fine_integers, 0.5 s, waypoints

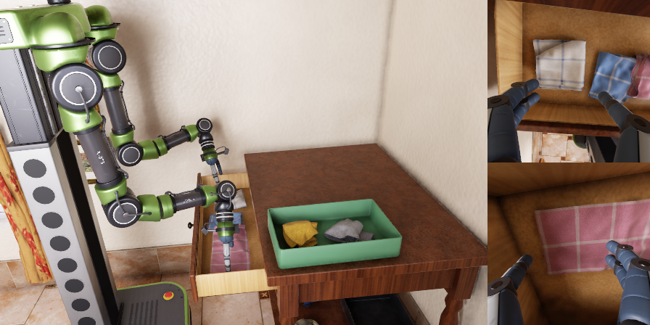R 428 -150 677, 1 2 -100, 13 99 3, 112, tips 0 -65 146, 12 64 147, -12 64 147. L 443 285 762, 21 -2 -98, -8 -100 0, 90, tips 0 54 146, 12 -53 147, -12 -52 147. Base. Camera 363 -1187 1542, 12 89 -43, 99 -16 -5
42824,-15048,67692,2110,31284,393,11180,0,-6497,14586,1151,6393,14674,-1151,6394,14675,44278,28539,76205,31125,-1305,3310,8951,0,5418,14564,1152,-5251,14695,-1151,-5234,14688,0,0,0

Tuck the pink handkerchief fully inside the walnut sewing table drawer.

43146,-13074,68692,2115,31303,380,11227,0,-6526,14578,1152,6432,14664,-1151,6433,14665,44275,28557,76198,31126,-1305,3310,8995,0,5414,14494,1152,-5244,14697,-1152,-5272,14685,67,14,0
